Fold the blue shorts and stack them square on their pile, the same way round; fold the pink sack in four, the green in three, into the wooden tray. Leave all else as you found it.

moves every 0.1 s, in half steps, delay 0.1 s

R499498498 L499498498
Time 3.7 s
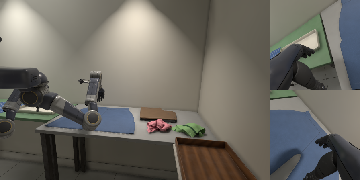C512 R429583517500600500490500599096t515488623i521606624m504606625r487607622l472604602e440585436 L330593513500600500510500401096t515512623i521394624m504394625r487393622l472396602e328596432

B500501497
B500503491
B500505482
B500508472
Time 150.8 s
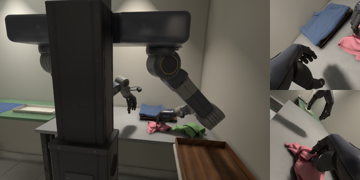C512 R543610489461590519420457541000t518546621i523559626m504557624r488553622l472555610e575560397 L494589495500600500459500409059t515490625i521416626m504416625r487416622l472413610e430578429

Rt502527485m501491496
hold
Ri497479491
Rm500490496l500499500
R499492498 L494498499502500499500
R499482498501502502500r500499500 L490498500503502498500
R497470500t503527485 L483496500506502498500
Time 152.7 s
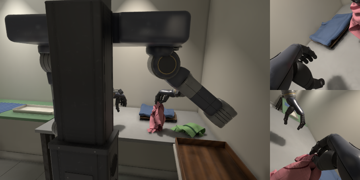C512 R537571492461586532432450553000t516548621i524557626m504555625r488551622l472552610e581554389 L474585498516596522448527419059t515490625i521416626m504416625r487416622l472413610e418582409

R478444504505512504500e511486495 L464494499507512490500
R476444505505512504500 L462494498507512490500
R474444504506514505500 L462494498509512489500
R471444504506516505500 L463494497509512489500
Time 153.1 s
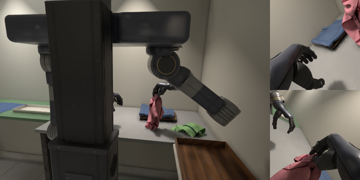C512 R532560493461584538438446557000t516548621i524557626m504555625r488551622l472552610e583551388 L467584498525593526444535425059t515490625i521416626m504416625r487416622l472413610e417582402

R469444505506516505500 L463494497508514487500
R468446506506516505500e515476504 L460494497508514487500
R468446506506516505500 L460494497508516487500
R465448506506516505500 L462494496508516487500
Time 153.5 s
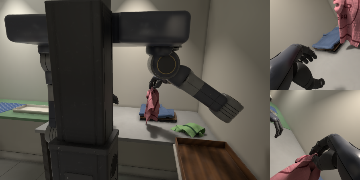C512 R526548495463581546447441562000t516548621i524557626m504555625r488551622l472552610e586546389 L459583498537589528440545434059t515490625i521416626m504416625r487416622l472413610e418582399

R463448507508518504500 L462494496507516485500
R460448507508520504500 L459494495507518485500
R458448506508520507500 L459494495507518485500
R456448507509518509500 L460494497507518485500
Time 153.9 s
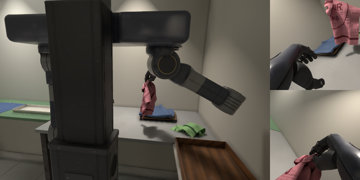C512 R518537497468577555459436565000t516549621i524557626m504555625r488551622l472552610e589542394 L452581497549583527438556445059t515490625i521416626m504416625r487416622l472413610e419582401

R457450509509520506500 L460494497505520484500
R461456508509520506500 L465494496504518485500
R468462506506518505500 L469496495503514488500
R475472503505514504500 L476496495504512492500
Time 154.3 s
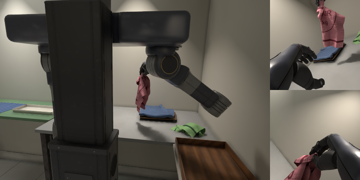C512 R510527499472572563471431566000t516549621i524557626m504555625r488551622l472552610e582550406 L444580496561575523438564456059t515490625i521416626m504416625r487416622l472413610e419582407

R481480501505510504500 L484496495502510493500
R490488500 L490498497502504496500
R497494500502502499500 L496498498
hold
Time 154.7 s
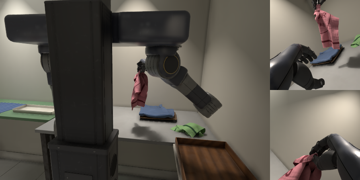C512 R507524500475571566475429566000t516549621i524557626m504555625r488551622l472552610e579552410 L442580495565573522438567459059t515490625i521416626m504416625r487416622l472413610e419582410

hold
hold
R498500497
L502500499
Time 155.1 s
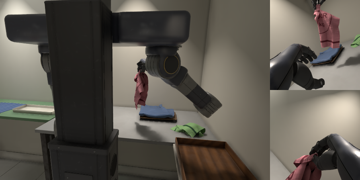C512 R507525500475571566474429566000t516549621i524557626m504555625r488551622l472552610e579552410 L442580495565573522438567459059t515490625i521416626m504416625r487416622l472413610e419582410

hold
hold
hold
hold
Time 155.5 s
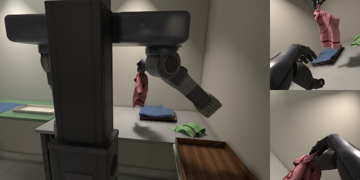C512 R507525500475571566474429566000t516549621i524557626m504555625r488551622l472552610e579552410 L442580496565573522438567459059t515490625i521416626m504416625r487416622l472413610e419582409

hold
hold
hold
hold
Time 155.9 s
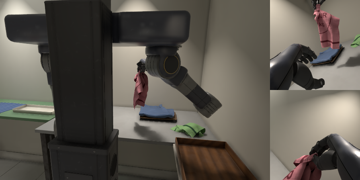C512 R507525500475571566474429566000t516549621i524557626m504555625r488551622l472552610e579552410 L442580496565573522438567459059t515490625i521416626m504416625r487416622l472413610e419582409

hold
hold
hold
hold
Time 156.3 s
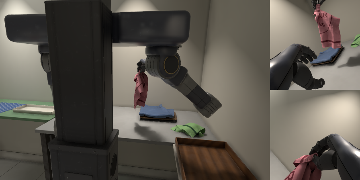C512 R507525500475571566474429566000t516549621i524557626m504555625r488551622l472552610e579552410 L442580496565573522438567459059t515490625i521416626m504416625r487416622l472413610e419582409

hold
hold
hold
hold
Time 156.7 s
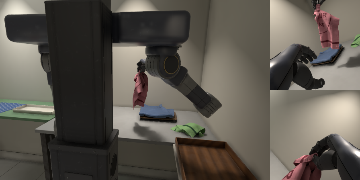C512 R507525500475571566474429566000t516549621i524557626m504555625r488551622l472552610e579552410 L442580496565573522438567459059t515490625i521416626m504416625r487416622l472413610e419582409

hold
hold
hold
hold
